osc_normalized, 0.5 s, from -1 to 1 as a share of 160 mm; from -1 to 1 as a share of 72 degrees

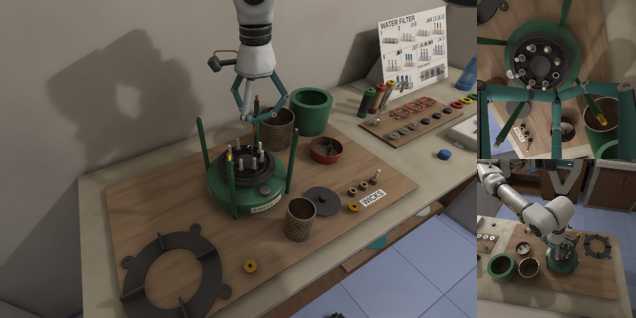R 584 23 975, 0 0 -100, 68 -74 0, 2, tips 0 -7 166, 7 5 168, -6 4 167. Camera 182 271 1322, 65 -32 -69, -48 -88 -5

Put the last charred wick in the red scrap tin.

[-0.083, -0.537, 0.016, -0.001, -0.004, -0.141, 1.00, 0.000, 0.000, 0.000, 0.000, 0.000, 0.000, 0.000, 0.000, 0.000]
